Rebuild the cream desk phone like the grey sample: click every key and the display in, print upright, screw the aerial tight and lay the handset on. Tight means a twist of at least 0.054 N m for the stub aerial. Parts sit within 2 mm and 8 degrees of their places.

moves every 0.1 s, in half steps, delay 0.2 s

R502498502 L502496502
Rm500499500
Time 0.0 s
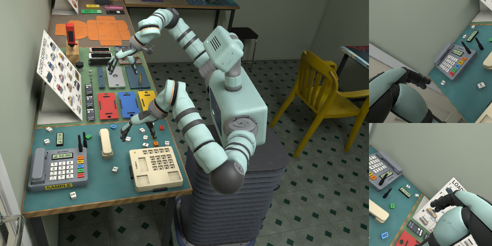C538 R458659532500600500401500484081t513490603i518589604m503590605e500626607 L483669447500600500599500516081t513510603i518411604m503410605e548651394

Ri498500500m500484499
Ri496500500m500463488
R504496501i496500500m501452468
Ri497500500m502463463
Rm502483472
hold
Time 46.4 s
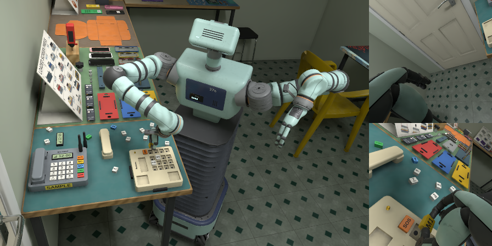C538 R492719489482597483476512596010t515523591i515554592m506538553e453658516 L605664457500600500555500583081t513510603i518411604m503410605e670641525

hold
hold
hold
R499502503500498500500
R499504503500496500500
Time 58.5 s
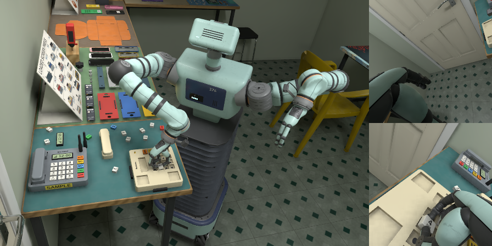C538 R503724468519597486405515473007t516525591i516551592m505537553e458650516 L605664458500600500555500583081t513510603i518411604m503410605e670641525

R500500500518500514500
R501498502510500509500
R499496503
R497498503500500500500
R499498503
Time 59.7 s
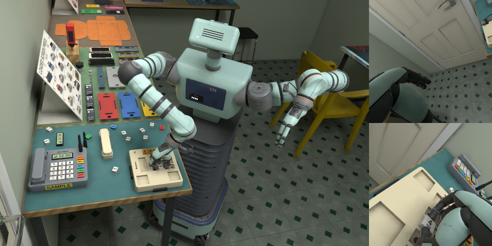C538 R503724467507600500403507475008t515524591i516552592m505537553e467647512 L605664458500600500555500583081t513510603i518411604m503410605e670641525

Rt500499500i500503500
R499496503t500501500
R499488503500500504500i500503500m500500502
R499480503500498511500t499503500i499497500m500499509
R501484504500498511500t499505500i499495500
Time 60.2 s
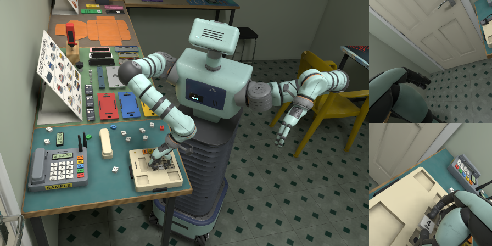C538 R503724467507600500403507475013t515521591i516555592m505537553e467647512 L605664458500600500555500583081t513510603i518411604m503410605e670641525

R505490502500498506500t500505500
R503494501500498504500i500495500
Rt500503500
R499498503500500500500
R499502503t500502500i500498500
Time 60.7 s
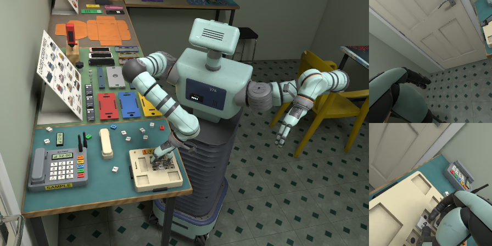C538 R503722467500600500404500474005t515526591i515551592m505536562e471644511 L605664458500600500555500583081t513510603i518411604m503410605e670641525

R499508503t500502500
R499512503t500499499i500498499
R499514503t501503498i501496498m500500499
R499516503t501506497i501493497m500500498
R499514503t501509496i501492496m500500497
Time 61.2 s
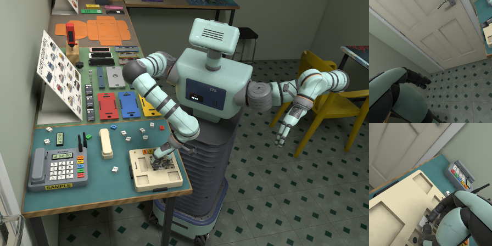C538 R503723467500600500404500474001t514529590i515548591m505536562e471646511 L605664458500600499555501583081t513510603i518411604m503410605e670641525

Ri501493497m500500497
Rt501504499i501495499m500500497
Ri500496500m500500497
R503506503t500502500i500497500m500500498
R501492502502500499500t500498501i500501501m500500501e497506499
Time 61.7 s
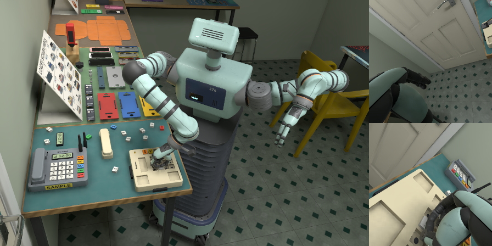C538 R503724467500600499403500474000t515534587i516544588m505536558e471646511 L605664458500600500555500583081t513510603i518411604m503410605e670641525

R494474502502502499500t499491503i498509503m500500504
R468456502500512500500t499486503i498515503
R439452504500520500500t499487502i498514502m500501504
R413466502500528500500m500500502
R397484499500534500500m500500502
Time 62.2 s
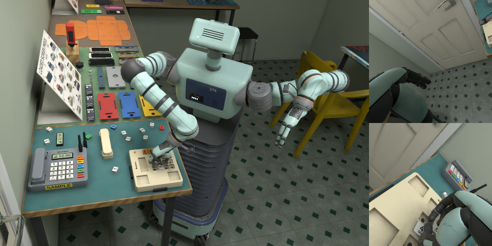C538 R498718467500600500402500480008t514525590i515554591m505536560e467642514 L606664457500600500555500583081t513510603i518411604m503410605e671641525

R392496497500536500500m500500501
R394502498500536500500
R408504499501528502500
R423502500499520503500
R445500502498514501500
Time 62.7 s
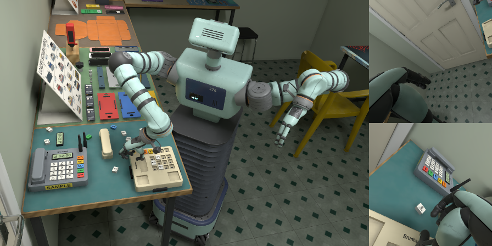C538 R473716466501600500400501509016t514519590i514560591m505536562e456642520 L605664457500600500555500583081t513510603i518411604m503410605e671641525

R462500502498510501500
R481498501
R494498502
hold
hold
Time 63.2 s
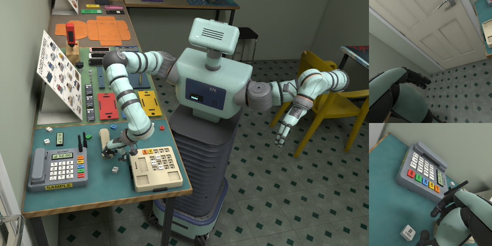C538 R459717466500600500402500522016t514519590i514560591m505536562e451643522 L605664458500600499555501583081t513510603i518411604m503410605e671641525

R501514504
R501532504
R501548502502498499500
R499554503e497542486
R499546503e496540489
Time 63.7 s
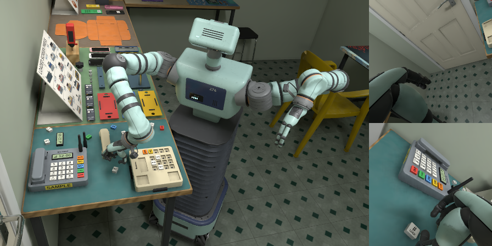C538 R459722466500600500402500521016t514519590i514560591m505536562e451646522 L605664458500600500555500583081t513510603i518411604m503410605e671641525

R499530503
R499514503
hold
hold
Rt500503500i500498500
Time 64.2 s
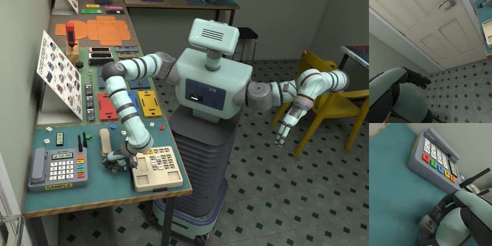C538 R459731466500600500402500521016t514519590i514560591m505536562e451653519 L605664458500600499555501583081t513510603i518411604m503410605e670641525

Rt501505500i501495500
R499498503
Ri500495500
Ri500495500
Rt500501500
hold
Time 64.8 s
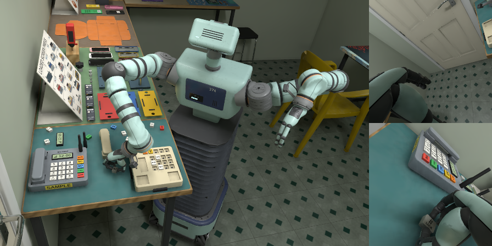C538 R459732466500600500402500521009t515524590i515554591m505536562e451653519 L605664458500600500555500583081t513510603i518411604m503410605e670641525

Rt500501499i501498499m500500499
Rt500505497i501494497m500500497
Rt501509496i502492495
Rm500500497
Rt501510497i502490496m500500497
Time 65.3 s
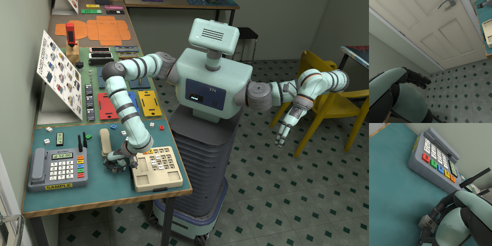C538 R459732466500600500402500521007t515525590i515551591m505536561e451653519 L605664458500600500555500583081t513510603i518411604m503410605e670641525

hold
Rm500500497
hold
R499496503
R501480504m500500498
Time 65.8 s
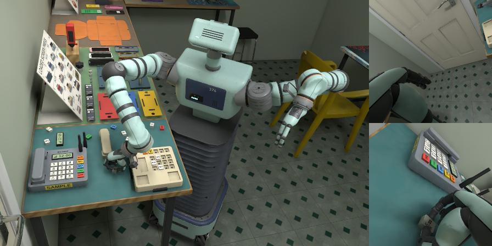C538 R459731466500600500402500521006t515525590i516551592m505537557e451653519 L605664458500600500555500583081t513510603i518411604m503410605e670641525

R504456505497498499500
R521432511495490498500
R544420519492484497500m500501498
R572432530492480495500
R596452538490476491500
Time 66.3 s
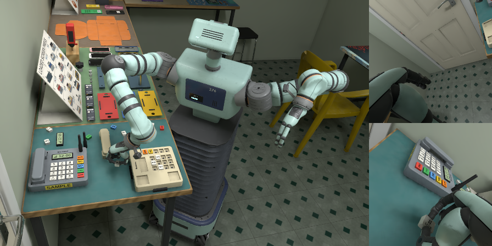C538 R464718468502600496401502514006t515525591i516551592m506537554e450644523 L605664458500600500555500583081t513510603i518411604m503410605e671641525

R606472540489472489500
R610488541489472489500
R611500543489472489500
R608506542491474488500e526514473
R595520536494480490500
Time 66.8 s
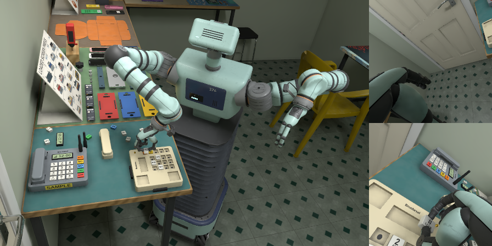C538 R491712477511599488401509490007t515525591i516551592m506538553e453638524 L605664458500600500555500583081t513510603i518411604m503410605e670641525

R576532530496484491500
R544534519498490494500
R514530509499494496500
R501518504
R499508503
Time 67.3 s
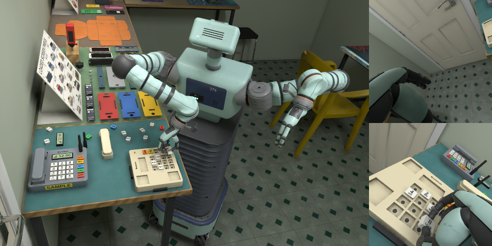C538 R511720484519597485405515474007t515525591i516551592m506538553e461645516 L605664457500600500555500583081t513510603i518411604m503410605e671640525

hold
hold
Rt502510495i501490494
hold
R499498503
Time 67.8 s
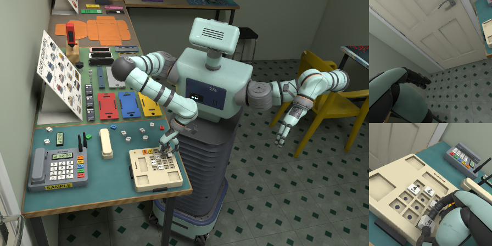C538 R511721484520597486405515473007t515525591i516551592m506538553e461646515 L605664458500600500555500583081t513510603i518411604m503410605e671640525

R499502503
R499506503500502500500
R499506503
R497504503
R495502504
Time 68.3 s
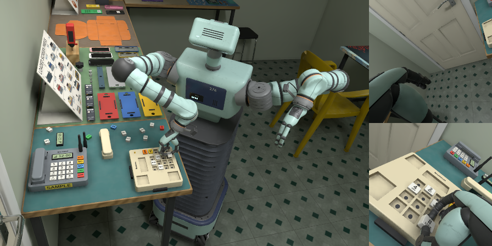C538 R511722484520597486405515474007t516525590i516551592m506538553e461646515 L605664458500600500555500583081t513510603i518411604m503410605e671640525

R491502505
R495500504507500508500
R501500502517502515500
R502500499519502516500
R502500499518500514500
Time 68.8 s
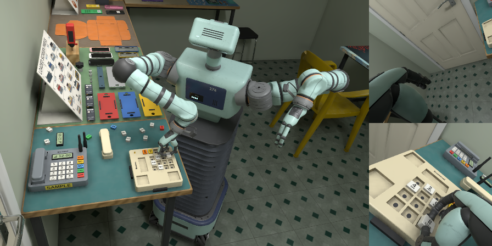C538 R510724484514599492404512476007t516525590i516551592m506538553e464646514 L605664458500600499555500583081t513510603i518411604m503410605e671640525

R501498502510500509500
R499498503503500503500
hold
Rt501510496
Rt501507497i500493496
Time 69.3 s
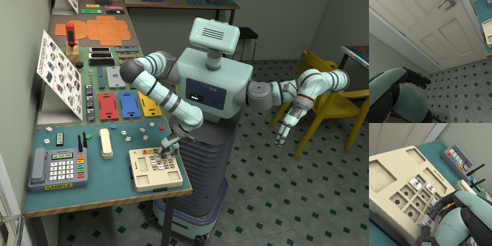C538 R510724484507600501403507477007t516525590i516551592m506538553e469645512 L605664458500600500555500583081t513510603i518411604m503410605e671640525

Rt500502499i500497499
Rt500499500i500501500
Rt500498500
Rt500498500i500502500
R499496503t500497500i500502500
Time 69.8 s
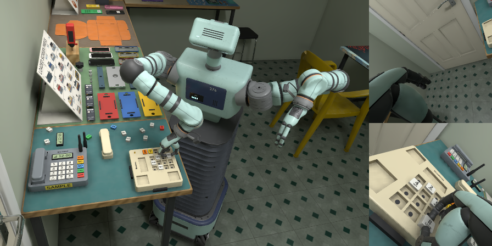C538 R510724484507600500403507477008t516524591i516552592m506538553e469645512 L605664458500600500555500583081t513510603i518411604m503410605e671640525

Rt500497500i500503500
Rt500498500i500503500m500500501
R499496503t499501500i499503500m500499505
R499490503500498504500m500500505
R501482502499496509500t499503500i499497500m500499508
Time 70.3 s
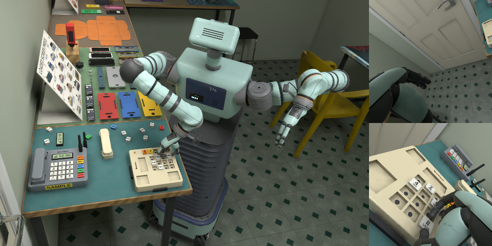C538 R510724484507600500403507477013t516520591i516555592m506537553e469645512 L605664458500600500555500583081t513510603i518411604m503410605e671640525

R503484501499496509500t499505500i499495500
R503490501498496507500t500505500i500495500
R501494502i501495500
Rt500502500i501496500
R499500503
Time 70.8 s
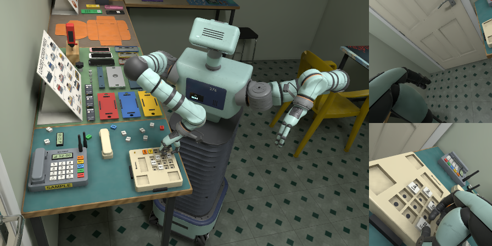C538 R510721484500600500404500474006t515526591i515552592m506536562e472642512 L605664458500600500555500583081t513510603i518411604m503410605e671640525

R499504503t500502500
R499508503t500502500
R499512503t500503500
R499514503t500501499i500497499
R499516503t501504497i501494497m500500498
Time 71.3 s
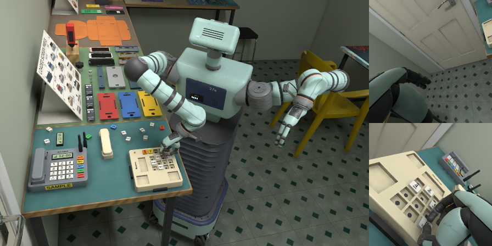C538 R510723484500600500404500474001t515529591i516548592m506536562e473642512 L605664458500600500555500583081t513510603i518411604m503410605e671640525

Rt501507496i501491496m500500497
R499512503t501508497
Rm500500497
Rt500503500m500500497
R503504503i500496500m500500498
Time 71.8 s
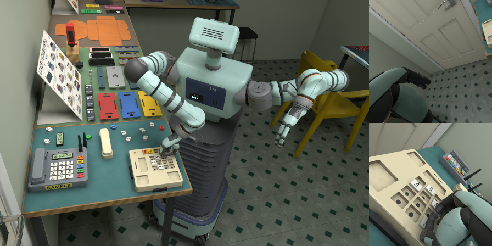C538 R510724484501600499403500474000t515534587i516544587m506536559e473644511 L605664458500600500555500583081t513510603i518411604m503410605e670640525

R503488503t500499501i500500502m499500500
R500466504501500502500t499496502i499503503m500499503
R489430504501506502500t499488503i498513503e487460522
R474408506500512500500t499484502i498518502m500499503
R442414510500518500500t499487501m500500502
